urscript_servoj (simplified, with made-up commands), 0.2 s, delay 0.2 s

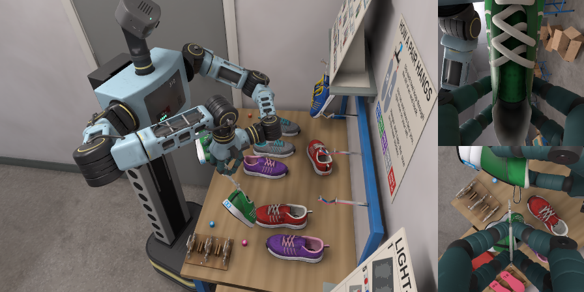R joints 119 43 -104 104 117 -89 -6, 435 -139 1156, -7 7 -100, 42 91 4, 0, tips 19 -6 131, 19 6 130, -19 6 131, -19 -6 130. L joints 60 24 -70 90 -34 72 92, 339 -93 1140, -65 -76 -8, 14 -1 -99, 29, tips 18 23 129, 19 -22 129, -19 -21 129, -19 23 129. Torso joints 772. Base. Camera 806 -667 1835, -44 59 -67, 86 50 -12
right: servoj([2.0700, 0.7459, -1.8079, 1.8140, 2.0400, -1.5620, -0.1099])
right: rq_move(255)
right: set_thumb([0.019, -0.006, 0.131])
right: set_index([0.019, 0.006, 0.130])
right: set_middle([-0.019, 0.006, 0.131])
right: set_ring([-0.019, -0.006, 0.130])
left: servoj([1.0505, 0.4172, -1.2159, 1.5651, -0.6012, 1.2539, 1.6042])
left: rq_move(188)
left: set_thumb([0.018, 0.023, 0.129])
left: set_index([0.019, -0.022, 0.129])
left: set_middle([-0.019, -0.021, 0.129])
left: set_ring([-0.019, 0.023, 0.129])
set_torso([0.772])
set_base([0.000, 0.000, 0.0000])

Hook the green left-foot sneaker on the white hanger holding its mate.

right: servoj([2.0711, 0.7458, -1.8077, 1.8155, 2.0393, -1.5620, -0.1085])
right: rq_move(254)
right: set_thumb([0.019, 0.015, 0.119])
right: set_index([0.019, -0.030, 0.099])
right: set_middle([-0.019, -0.032, 0.102])
right: set_ring([-0.019, 0.030, 0.098])
left: servoj([1.0016, 0.3997, -1.2213, 1.5383, -0.5548, 1.2090, 1.6440])
left: rq_move(221)
left: set_thumb([0.018, 0.005, 0.122])
left: set_index([0.019, 0.009, 0.114])
left: set_middle([-0.019, 0.009, 0.114])
left: set_ring([-0.019, -0.010, 0.113])
set_base([0.000, 0.000, -0.0003])
